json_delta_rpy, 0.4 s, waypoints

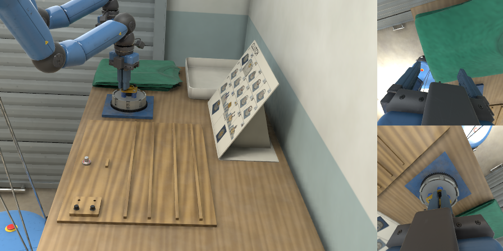R 513 27 100, 0 0 -100, -67 74 0, 9. L 553 352 137, 0 0 -100, 72 -70 0, 94. Base. Camera 43 -1519 777, 38 80 -46, 91 -40 7

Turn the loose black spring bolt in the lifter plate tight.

{"right": {"position": {"x": 0.2, "y": -0.3, "z": -0.5}, "rotation": {"roll": 0.0, "pitch": 0.0, "yaw": 1.0}, "grip": 0.26}, "left": {"position": {"x": 0.1, "y": 0.0, "z": -0.1}}, "base": {"forward": 0.1, "left": -0.1, "turn_left": 0.0}}
